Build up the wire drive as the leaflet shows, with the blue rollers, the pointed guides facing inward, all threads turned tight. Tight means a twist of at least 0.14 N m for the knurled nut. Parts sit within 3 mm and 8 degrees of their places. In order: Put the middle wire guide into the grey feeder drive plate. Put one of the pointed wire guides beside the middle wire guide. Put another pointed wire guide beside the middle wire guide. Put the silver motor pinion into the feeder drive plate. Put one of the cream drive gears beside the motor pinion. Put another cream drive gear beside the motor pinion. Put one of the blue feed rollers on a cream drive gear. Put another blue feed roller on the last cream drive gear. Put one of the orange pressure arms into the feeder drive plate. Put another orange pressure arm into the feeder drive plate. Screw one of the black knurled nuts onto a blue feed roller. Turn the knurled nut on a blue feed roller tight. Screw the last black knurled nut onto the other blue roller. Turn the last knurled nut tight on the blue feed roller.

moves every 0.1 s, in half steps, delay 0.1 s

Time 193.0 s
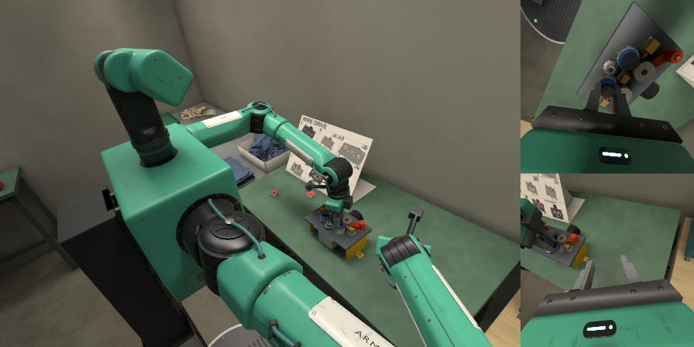C534 R564659381531567567590501457050e534594256 L534682429499600500554500584024e478603500

hold
hold
L496500499500496500500
L496498499500470500500
L497498500500440500500
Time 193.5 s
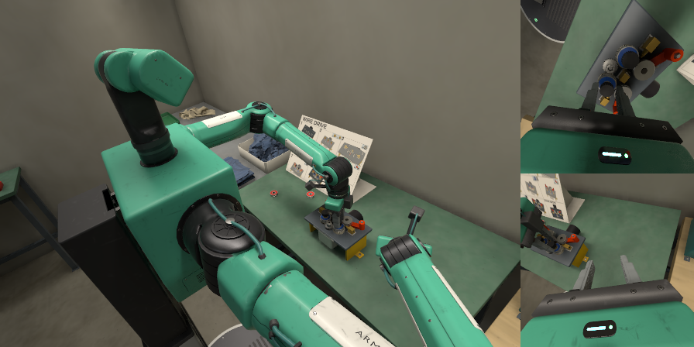C534 R564659381531567567590501457050e534594256 L534682429500600499554501584033e478603500

L496498502500414500500
L496500502500398500500
L497498500499388501500
L497498500499386501500
L497498500500386500500
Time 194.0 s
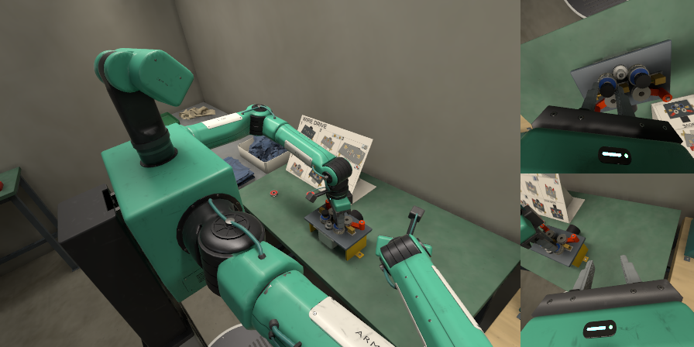C534 R564659381531567567590501457050e534594256 L534682429500600500490500600033e477606500

L497498500500388500500
L497498500500386500500
L497498503500386500500
L496500502500388500500
L497500500499388501500
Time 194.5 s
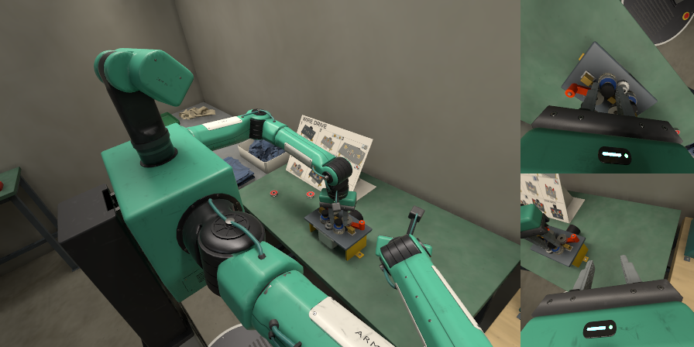C534 R564659381531567567590501457050e534594256 L534682429500600500406500533033e476610500

L497498500499388501500
L497498500500386500500
L497498500500386500500
L496498502500386500500
L497500503500388500500
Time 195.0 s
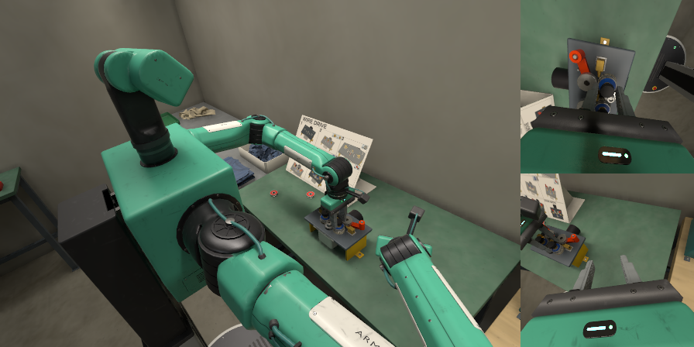C534 R564659381531567567590501457050e534594256 L534682429500600499416499445033e474615500

L497498500500388500500
L497500500500388500500
L497498500500386500500e497518495
L497498500499386501500
L497498500500386500500
